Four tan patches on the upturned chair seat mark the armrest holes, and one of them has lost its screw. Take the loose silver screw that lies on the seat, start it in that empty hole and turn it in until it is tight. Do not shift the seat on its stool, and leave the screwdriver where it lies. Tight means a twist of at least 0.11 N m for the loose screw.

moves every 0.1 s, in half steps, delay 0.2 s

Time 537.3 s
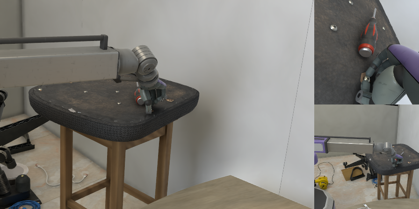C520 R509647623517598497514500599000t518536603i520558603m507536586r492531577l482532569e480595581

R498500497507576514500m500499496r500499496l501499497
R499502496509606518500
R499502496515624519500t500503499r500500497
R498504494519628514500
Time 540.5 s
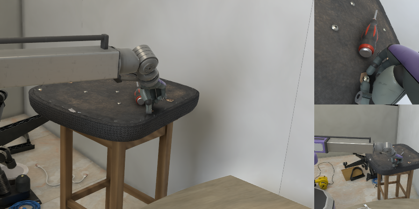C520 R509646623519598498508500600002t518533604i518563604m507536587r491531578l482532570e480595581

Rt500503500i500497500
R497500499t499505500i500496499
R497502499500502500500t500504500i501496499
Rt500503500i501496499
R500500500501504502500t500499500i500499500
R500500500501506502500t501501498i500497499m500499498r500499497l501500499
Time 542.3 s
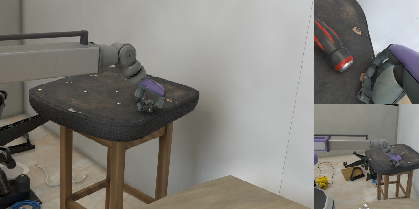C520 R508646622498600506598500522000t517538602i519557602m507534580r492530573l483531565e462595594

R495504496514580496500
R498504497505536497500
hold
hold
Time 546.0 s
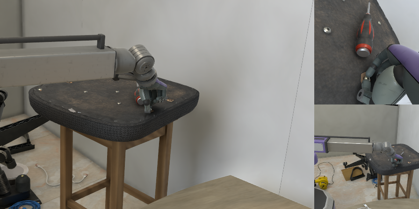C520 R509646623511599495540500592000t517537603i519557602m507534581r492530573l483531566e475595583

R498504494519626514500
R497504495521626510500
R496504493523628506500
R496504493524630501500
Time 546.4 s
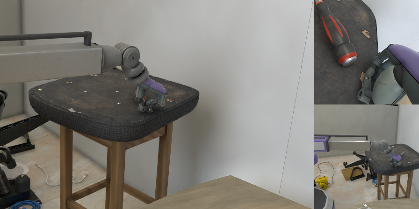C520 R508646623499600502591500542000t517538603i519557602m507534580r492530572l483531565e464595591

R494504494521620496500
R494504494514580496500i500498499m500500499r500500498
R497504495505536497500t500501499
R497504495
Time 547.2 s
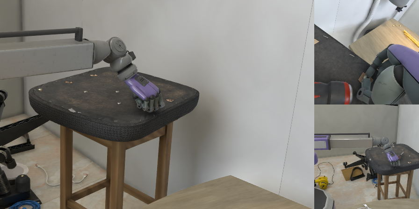C520 R508647623509598517590500456000t518538603i519557602m507534580r492530572l483531565e459596605

R498494497498486501500t499496501i499504502m499501505r499501503l500501504
R499494496497476502500t499495501i499506502m499501505r500501503l500501504
R501492497491450504500i499506502m500501504r500501503
R502492499485424503500r500501502l500501502
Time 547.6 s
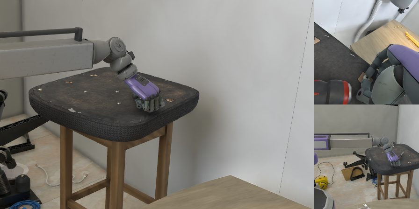C520 R508646623507598516592500462000t518535604i519559603m506535583r491531575l482532567e459596603

R503490498481398501500i500501500m500501501r500500502l500501502
R502492499479384497500l500500502
R504492499477374491500
R503496501479372487500
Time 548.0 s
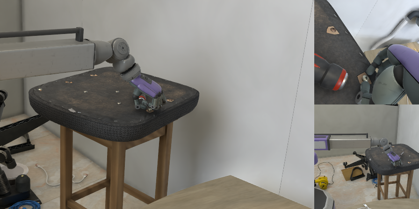C520 R508645622499600507599500515002t517533604i518564605m506536586r491531578l482533569e463594592

R503498501483372482500
R501502502488376482500
R501504502493394483500
R501506502497416485500
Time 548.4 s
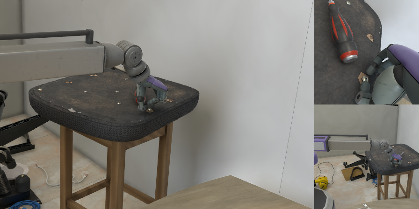C520 R509645622508599494554500584002t517532604i518564604m506536586r492531578l482532570e474593584

R498504501499450491500
hold
hold
R499498498501500502500
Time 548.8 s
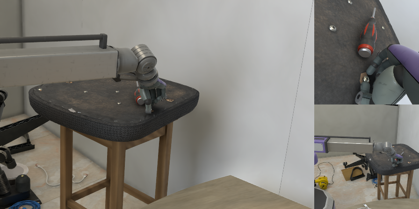C520 R509646623519598498508501600002t517532604i518564604m506536586r492531578l482532570e480595581

hold
hold
Rt500504500i500497500
R499500498500502500500t500505500i500496500
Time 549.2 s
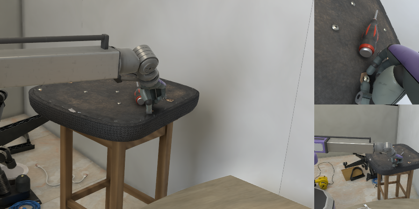C520 R509646623519598498508500600002t517532604i518564604m506536586r492531578l482532570e481595581

R499502498i500496500
R499502498500502500500i501496499
R499502498500504500500t500497500i501496499
R499502498500506500500t500499499i500498499r500500499
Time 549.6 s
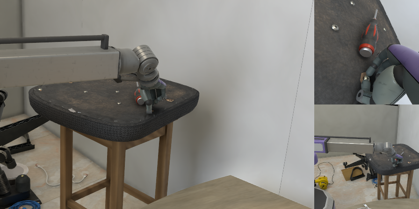C520 R509646623518598498509500600000t517536604i519560604m506536586r492531578l482532570e480595581

R499502498501508502500t501502498i500497499m500499497r500499497l501500498
R499500498501514502500t501504498i501497499m500498496r500499496l501499497
R499500498501526504500m500498496r500499496l501499496
R499500498501544509500t500503499i500496499m500499496r500499496
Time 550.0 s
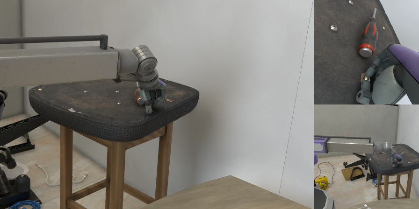C520 R509647623517598498513500599000t518536603i519558603m506536585r492531577l482532569e479595581

R499502496504576514500m500499497l501500498
R499504496509606518500r500500497
R499504496517624518500
R498504494519628514500
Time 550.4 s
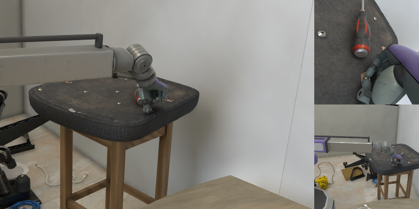C520 R509646622509599495548500588000t517538603i519557603m506534580r492530573l482531565e472595585

R498504494521626510500
R496504493523628506500
R496504493524628501500
R494504494523622494500
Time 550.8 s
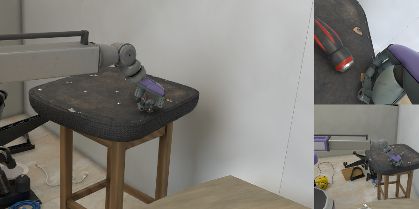C520 R508647623498600506598500522000t517538602i519557603m506534580r492530572l482531565e463595595

R494504494513582494500
R497504495505538497500
hold
hold
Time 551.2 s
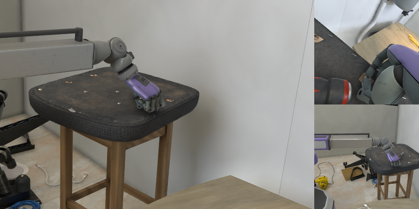C520 R508647623509598517590500456000t518538603i519557603m506534580r492530572l482531565e459596605

hold
R497500495500496500500t499500500i500499500
R497496495500492500500t500500501i500499500r500500499
R497494495498486501500t500499500i500501500r500501500
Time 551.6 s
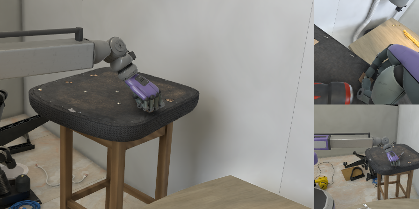C520 R508646623509598517590500456000t518538603i519557603m506534580r492530572l482531565e459596605

R498494497497476502500r499500500
R499492498491450501500t500498499i500501500r500499500
R502490499485424503500i500501500r500499500
R502492499481400501500t500496500i499503500
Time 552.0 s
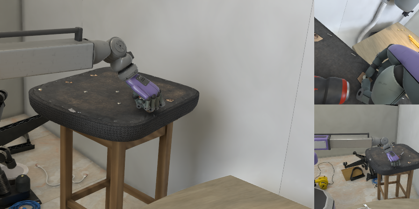C520 R508646622504599515596500473000t518536603i519559603m506534580r492530573l482531565e459595601

R503492501479384497500i499504501m500501502r500501501l500500502
R504494499477374491500t499498501m500501503r500501503
R503494501479372487500m500501504l500501502
R503498501483372482500m500501503r499501503l500501502
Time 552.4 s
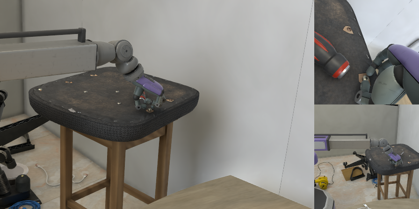C520 R508645622501600498584500554001t518533603i518562604m506535582r492531575l482531567e465593590

R501502502488376482500m500501503l500501504
R501504502493394483500m500501503l500501502
R500506500497416485500r500500501l500501502
R500504500499450491500
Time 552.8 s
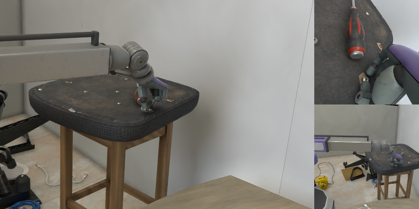C520 R509645623514599495529501596001t518533604i518563604m507536586r491531578l482532569e477594582

R499500498501480497500
hold
Rl500500501
hold
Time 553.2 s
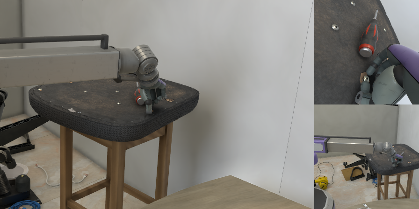C520 R509646623519598499508500600001t518533604i518563604m507536587r491531578l482533570e480595581

R500500500t500503501i500497500
Rt500505500i501496499
R497502499500502500500i501495499
R497502499t500502500i501496499
R497502499500502500500t500498500i499500500
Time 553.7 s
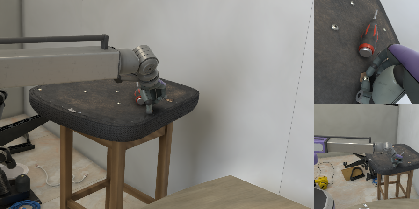C520 R509646623519598499508500600000t517536604i519559604m507536587r491531579l482532570e480595581

R499502498500504500500t501502498i500497499m500500499r500499498l501500499
R499502498499508503500m500499497r500499496l501499497
R499500498499510503500t501504498m500498496l501499497
R499500498501520504500i500497499m500498496r500499496l501499497
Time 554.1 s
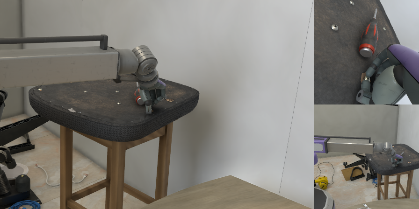C520 R509647623518598498511500599000t518536603i519558603m507536586r491531577l482532569e480595581

R499502498502534506500t500503499m500499496r500499496l501500498
R501502497504560509500
R501502497507592514500i501497499r500500497l501500499
R499504496512616518500
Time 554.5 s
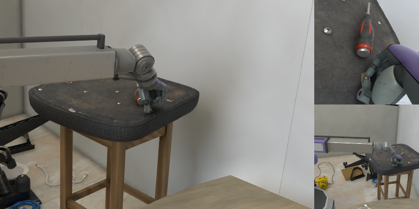C520 R509646622513599496533500594000t518538603i519557603m507534581r491530573l482531565e476595582

R498504497518624517500
R497504495521626513500
R497504495523628509500
R495504496524628503500
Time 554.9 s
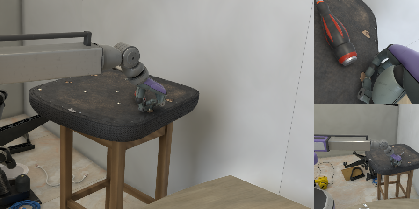C520 R508647623498600504595500532000t517538602i520557603m507534580r492530572l483531565e466595590

R495504496524628496500t501502500i500496499m500500499
R495504496518604495500
R497504495509556496500
hold
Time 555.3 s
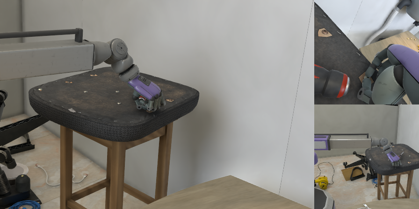C520 R508647623507598517593500464000t518538603i520557603m507534580r492530572l483531565e459596603

R498504497500504500500
R498504497
hold
Rt499502499i500497499
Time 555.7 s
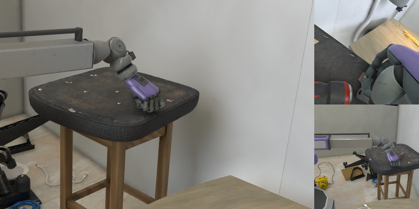C520 R508647623509598517590500456000t519538603i520557603m507534580r492530572l483531565e459596605

R498500497498498501500t500501500i500499500r500500499
R498496497498494501500t500499500i500501500r500499500l501500500
R498494497498486501500r499500500l499500500
R498494497496474501500t500499500i500501500r500501500l499500500
R501492497491450501500t500498500i500501500r500501500l500500501
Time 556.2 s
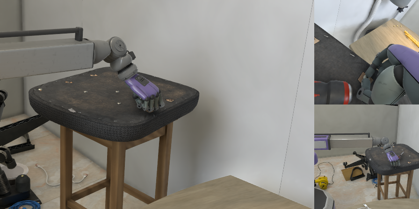C520 R508646623507598517591500459000t519537603i519558603m507534580r492530573l482531564e459596604

R502490499485424503500t500496500i500503500l501500500
R503490498481398501500i500504500
R503492501479382497500i499504501m500501503r500500502l500501502
R503494501478374493500t499499501i499502501m500501505
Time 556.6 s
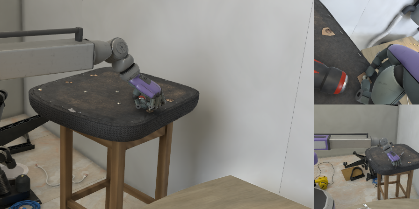C520 R508645622500600509600500505000t519534603i519561603m507534580r492531573l482531564e461594596

R503494501479374487500m500502506r500501503
R503498501483374482500m500501503r500501503l500501502
R501502502488376482500m500501502l500501504
R499506503493392483500m500501502
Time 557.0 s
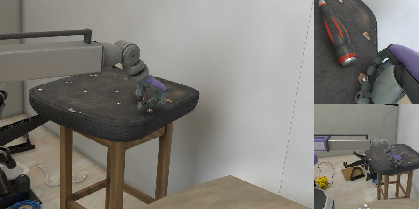C520 R508645622506600495563500578001t518533604i518563604m507536585r492531576l482532567e471593585

R500506500497416485500
R499504498499450491500
R499500498
hold
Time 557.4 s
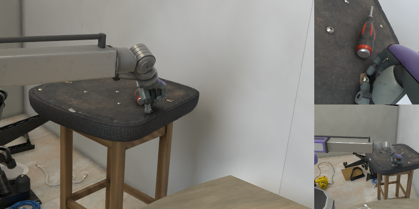C520 R509646623519598498510500600002t518533604i518563604m507537587r492532578l482533570e480595581

hold
R499500498t500504500i500497500
R499502498t500505500i501496499
R499502498500502500500i501495499
R499502498t500502500i501496499
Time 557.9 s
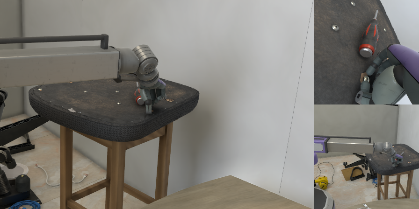C520 R509646623519598498508500600000t518536604i519561604m507537587r492532578l482533570e480595581

R500502500501504502500t500497500i500498500
R500502500501506502500t500501498i500498499m500499499r500499499
R500502500501510502500i500498499m500498496r500499497l501499498
R499502498501514502500t500504498i500498499r500499496l501499497
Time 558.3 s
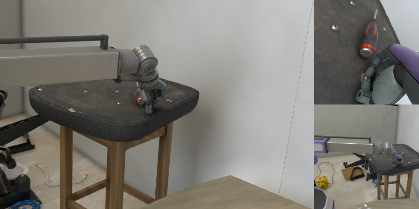C520 R509647623518598498511500599000t517535603i519558603m507536586r492531578l482533570e480595581

R499500498501526504500m500498496r500499496l501499497
R499500498501544509500i500497500m500499496r500499496l501500498
R499502498504576514500l501500498
R499504496509606518500i501497499r500500497
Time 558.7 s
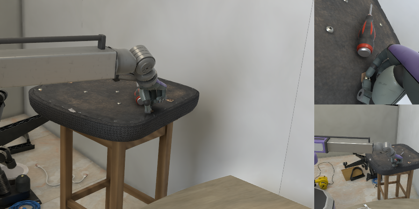C520 R509646622513599496533500595000t517537603i519557603m507534581r492530574l482531566e477595582

R499504496517624518500
R497504495520628516500
R497504495521626510500
R497504495522626504500
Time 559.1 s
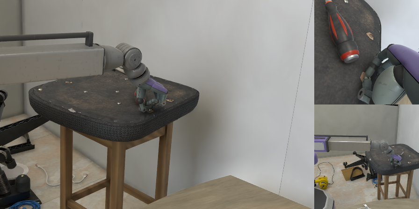C520 R508647622499600502591500542000t517538602i520557602m507534580r492530572l483531565e467595588

R495504496524630501500
R495504496524622496500
R496504498514580496500
R498502497505536497500
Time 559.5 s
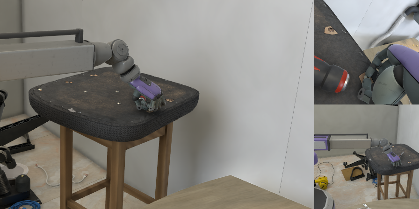C520 R508647623505599516595500470000t517538602i520557602m507534580r492530572l483531565e460596602

hold
hold
R499500498498498501500i500498499
R499496498498494501500t500501500i500499500r500500499
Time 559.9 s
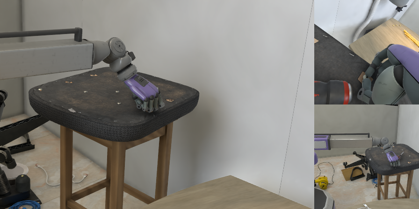C520 R508647623509598517590500456000t518538603i520557603m507534580r492530572l483531565e459597605

R499494498498486501500t500499500i500501500r500501500
R501492497497476502500r499500500
R502492499491450501500t500498500i500501500r500499500
R502490499485424503500i500501500r500499500
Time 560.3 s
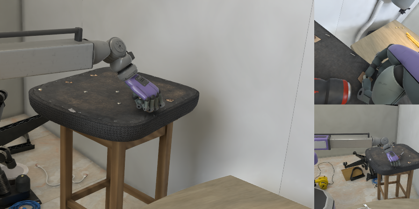C520 R508646622506598516593500464000t518537603i520558603m507534580r492531572l483531565e459596603

R502490499481398501500t500496501i500503501m500500501l500500501
R503490501479382497500i499504501m500501504r500501502l500500502
R503492501477376491500i499503501m500502505r500501503l500500504
R503496501479374487500i499502501m499502505
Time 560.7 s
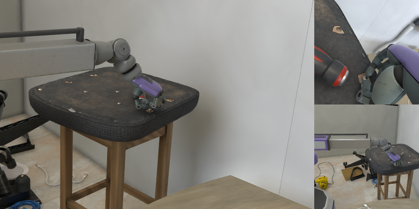C520 R508645622499600505597500526000t518534603i520561604m507534581r492530573l482531565e463594592

R503500501484374484500r499501503
R503502501488376482500l500501502
R500504500492394481500l500501502
R500504500497414485500m500500501l500501502
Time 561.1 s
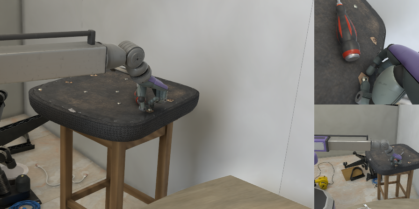C520 R509645622510599494546501589001t518533604i519563605m506536586r491531577l482531569e474594584

R498504501500450493500
hold
R497498499500496500500
hold
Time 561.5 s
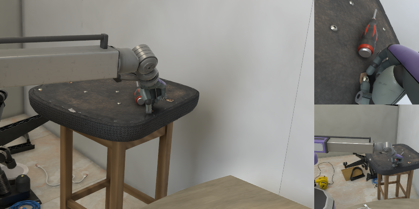C520 R509646623519598498508500600001t518533604i519563605m506536587r491532578l482532570e480595581

R499498498
Rt500503500i500497499
R499502498t500505500i500495499
R499502498500502500500
R499502498i501496499
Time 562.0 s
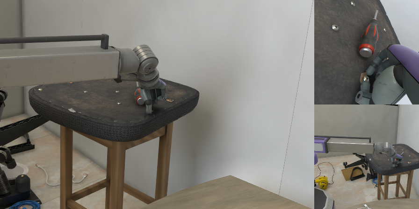C520 R509646623519598498508500600000t518535604i519561604m506536587r491532578l482532570e480595581

R499502498500504500500t500498500i500500501
R498502501501504502500t500501498i500497498m500500498r500499498l501500500
R498502501501506502500m500499496r500499496l501500498
R499502498501510502500t501503499i501496499l501499497
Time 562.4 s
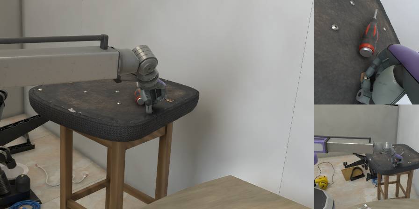C520 R509647623518598498510500600000t518536603i519558603m506536586r491532578l482532570e480595581

R499502498499520503500m500498496r500499496l501500497
R499502498502534506500r500499496l501500498
R499504498503560512500i500497499m500499497r500499496
R499504496508592516500
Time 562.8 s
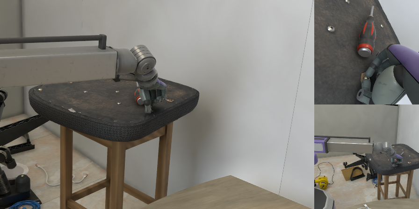C520 R509646623515599497523500597000t518537603i520557603m506534582r491530574l482532566e478595582

R499504496512616518500
R499504496516626516500
R497504495521628513500
R497504495523626506500
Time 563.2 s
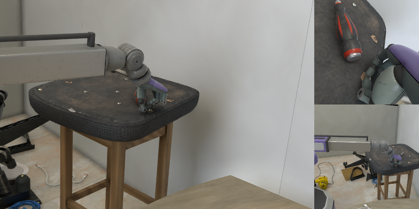C520 R508647623499600500586501551000t518538602i519557603m506534580r491530573l482531565e468595588

R496504493524628503500
R494504494523628499500t500502500i501496499l501500500
R494504494518604495500
R495502496508558494500
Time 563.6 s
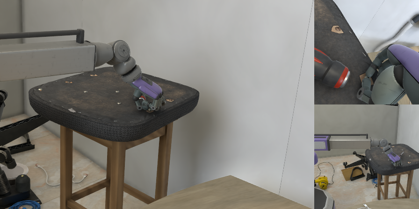C520 R508647623502599514598501480000t519538603i519557602m506534580r491530573l482531565e460596600

R498502497503522498500
hold
hold
R499500498498498501500i500497499
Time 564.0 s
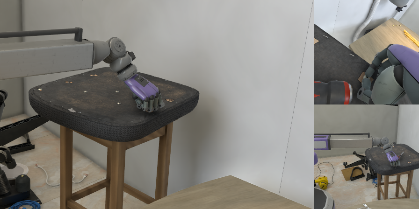C520 R508647623509598518590500455000t518538603i520557603m506534580r491530572l483531564e459597605

R499496498498494501500t500501500i500499500r500500499
R499494498498486501500t500499500i500501500r500500501l500500501
R498494497496474501500r499500500l499500500
R501492497491450501500t500498500i500501500r500500499l501500500
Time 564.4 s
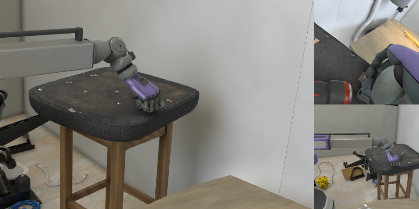C520 R508646623507598517591500459000t518538603i520557603m506534580r492530573l482531564e459596604

R502490499485424503500t500498500i500501500r500500499l501500500
R503488498481400501500t500496500i500502500l501500500
R502490499479382497500i499504501m500500501r500500501l500500501
R503492501478376493500m500501504r500501503l500501502
